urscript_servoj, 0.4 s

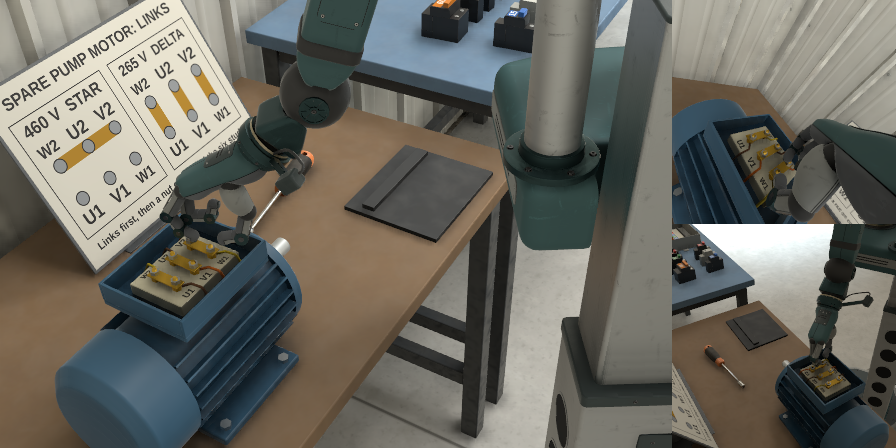R joints -90 41 120 -26 9, 40 541 214, -10 14 -99, 13 98 12, 11, tips 16 29 106, 17 66 109, 6 44 68. Torso joints 774. Base. Camera -720 336 868, 77 5 -64, 1 -100 -6
servoj([-1.5698, 0.7198, 2.0996, -0.4540, 0.1641])
rq_move(226)
set_thumb([0.016, 0.029, 0.106])
set_index([0.017, 0.066, 0.109])
set_middle([0.006, 0.044, 0.068])
set_torso([0.774])
set_base([0.000, 0.000, 0.0000])

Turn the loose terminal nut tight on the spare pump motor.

servoj([-1.5442, 0.5335, 2.1886, -0.3225, 0.1194])
rq_move(147)
set_thumb([0.013, 0.009, 0.117])
set_index([0.015, 0.086, 0.118])
set_middle([0.006, 0.044, 0.073])
set_base([0.000, 0.000, 0.0002])
